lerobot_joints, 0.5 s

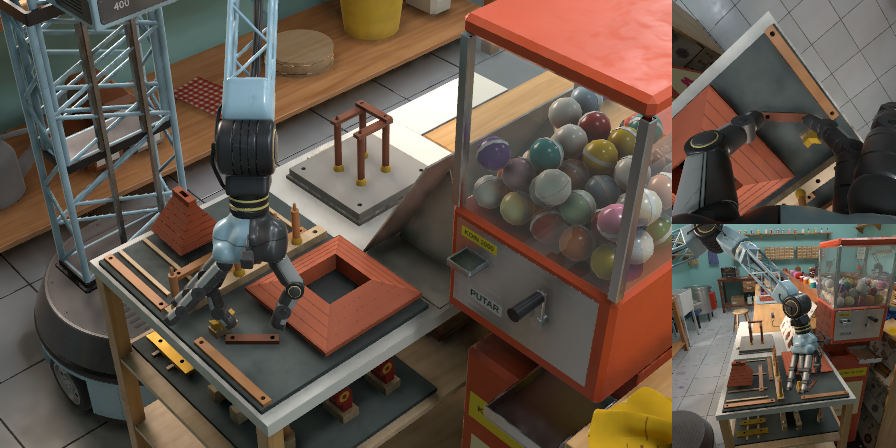R joints -3 65 -37 77 43 37 90, 874 -309 915, 19 -20 -96, -70 -72 1, 53, tips 0 -39 176, 30 122 159, 0 37 178, -30 122 159. Torso joints 622. Camera 1872 -1013 2041, -59 52 -62, 68 74 -2
{"j1.pos": -2.8, "j2.pos": 65.5, "j3.pos": -37.2, "j4.pos": 76.7, "j5.pos": 43.1, "j6.pos": 36.6, "j7.pos": 89.6, "grip.pos": 35, "thumb_x.pos": 0.0, "thumb_y.pos": -39.5, "thumb_z.pos": 175.8, "index_x.pos": 30.3, "index_y.pos": 122.5, "index_z.pos": 159.0, "middle_x.pos": 0.0, "middle_y.pos": 36.9, "middle_z.pos": 178.1, "ring_x.pos": -30.3, "ring_y.pos": 122.1, "ring_z.pos": 159.4, "t1.pos": 622.0}

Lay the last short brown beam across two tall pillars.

{"j1.pos": -2.2, "j2.pos": 67.4, "j3.pos": -35.9, "j4.pos": 76.5, "j5.pos": 43.9, "j6.pos": 34.6, "j7.pos": 89.2, "grip.pos": 35, "thumb_x.pos": 0.0, "thumb_y.pos": -38.9, "thumb_z.pos": 176.1, "index_x.pos": 30.3, "index_y.pos": 125.7, "index_z.pos": 155.8, "middle_x.pos": 0.0, "middle_y.pos": 37.2, "middle_z.pos": 178.4, "ring_x.pos": -30.3, "ring_y.pos": 125.4, "ring_z.pos": 156.1, "t1.pos": 622.0}
